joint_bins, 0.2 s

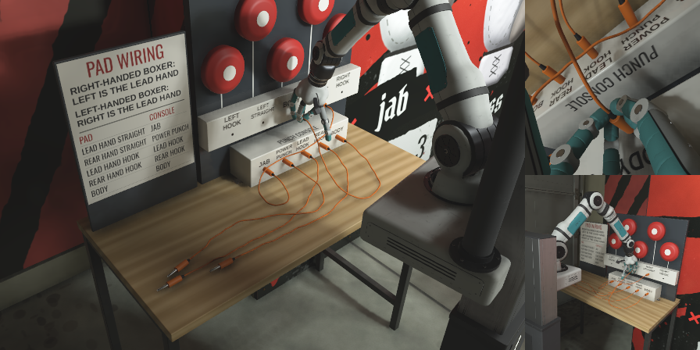R joints 21 35 101 11 25 -22, 655 -202 178, 34 -4 -94, 93 -12 34, 92, tips 0 -119 127, 9 -3 147, 13 16 151, -14 17 152, -10 -3 148. Torso joints 761. Base. Camera -245 955 942, 56 -61 -56, -73 -68 1

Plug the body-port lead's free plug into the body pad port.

128 128 128 128 128 128 124 128 128 128 125 129 126 128 128 128 128 128 128 133 129 125 128 128 128 128
